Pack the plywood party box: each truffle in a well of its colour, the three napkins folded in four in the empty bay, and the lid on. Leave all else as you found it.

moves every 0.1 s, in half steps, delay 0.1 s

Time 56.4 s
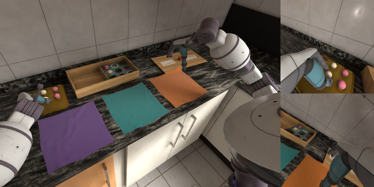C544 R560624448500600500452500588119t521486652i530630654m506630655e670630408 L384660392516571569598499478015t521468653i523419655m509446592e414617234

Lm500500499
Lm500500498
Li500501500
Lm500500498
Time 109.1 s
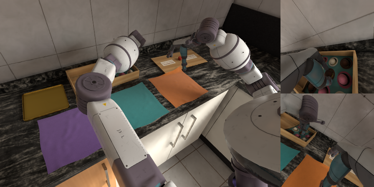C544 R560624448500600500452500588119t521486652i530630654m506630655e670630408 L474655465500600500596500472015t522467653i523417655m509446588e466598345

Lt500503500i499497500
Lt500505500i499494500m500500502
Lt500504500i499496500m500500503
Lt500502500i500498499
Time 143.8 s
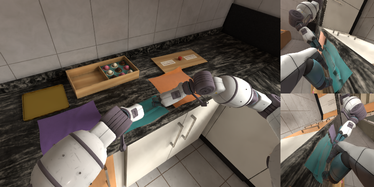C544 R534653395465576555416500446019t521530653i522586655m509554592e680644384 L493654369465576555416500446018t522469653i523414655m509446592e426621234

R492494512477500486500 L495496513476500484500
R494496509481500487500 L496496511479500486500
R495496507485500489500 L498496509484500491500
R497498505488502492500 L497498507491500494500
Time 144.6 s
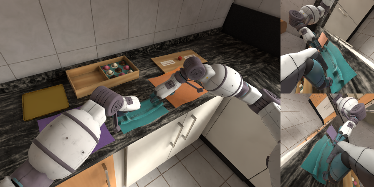C544 R532653397478591536415500447019t521530653i522586655m509554592e669641388 L492653372477591536415500447018t522469653i523414655m509446592e427619244

R498510500 L500512500
R498522498 L500522500
R497528496 L500526498e499504494
R499526496 L500524498
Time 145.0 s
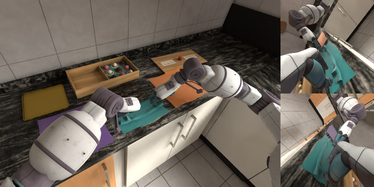C544 R532655397477591536415500447019t521530653i522586655m509554592e669642388 L493655372477590536415500447018t522469653i523414655m509446592e427620243

R499524496 L500524498
R497522496e504504497 L500524498
R498514498 L500516500
hold
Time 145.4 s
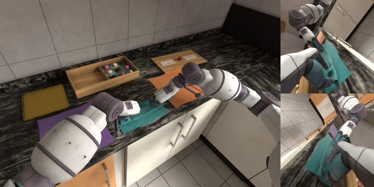C544 R531660396478591536415500447019t521530653i522586655m509554592e670644387 L492661371477590536415500447018t522469653i523414655m509446592e427621242

hold
hold
R501500496 L501500496
R504500491 L504500491
R509500486 L507500486
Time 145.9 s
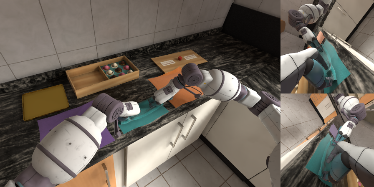C544 R531661396477591536415500447019t521530653i522586655m509554592e670644387 L493661371477590536415500447018t522469653i523414655m509446592e427621242

R511500484 L511500484
R511500482 L513500481
R511500482 L513500481
R511502484 L511500484
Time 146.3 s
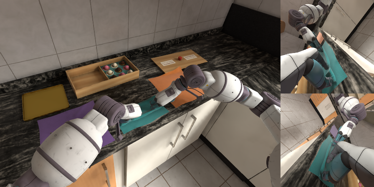C544 R533661393477590536415500447019t521530653i522586655m509554592e673645386 L495661368477590536415500447018t522469653i523414655m509446592e427621240

R509500486 L508500488
R506500491 L506500491
R503500495 L505500493
R502500498
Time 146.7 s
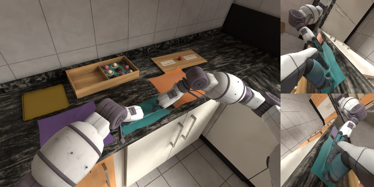C544 R535661390477590536415500447019t521530653i522586655m509554592e675645386 L497661365477590536415500447018t522469653i523414655m509446592e426621238

hold
hold
R503500495 L503500495
R508498490 L506500489
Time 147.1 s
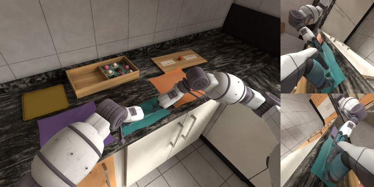C544 R536661389477591536415500447019t521530653i522586655m509554592e675645386 L497661364477590536415500447018t522469653i523414655m509446592e426621238

R511498485 L509498482
R515498481 L512498477
R516500478 L514500477e500492488
R516500478 L512500477
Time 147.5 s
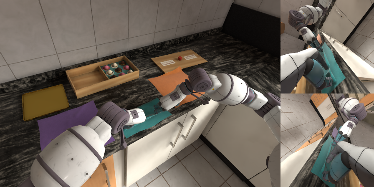C544 R538660386477590536415500447019t521530653i522586655m509554592e677645385 L499661360477590536415500447018t522469653i523414655m509446592e426621236

R514500479 L512500477
R514500477 L514500477
R514500479 L514498477
R515498481 L512496479
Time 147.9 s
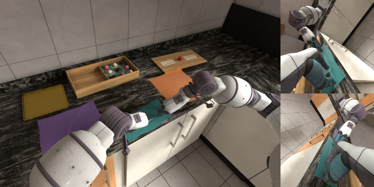C544 R541660381477590536415500447019t521530653i522586655m509554592e680644384 L502661355477590536415500447018t522469653i523414655m509446592e426620233

R513490485498500498500e508486500 L509492484498500498500
R510484488495498497500 L505484487493500497500
R507478493493498495500 L504478489493500495500
R505476495491500496500 L503476493493500495500
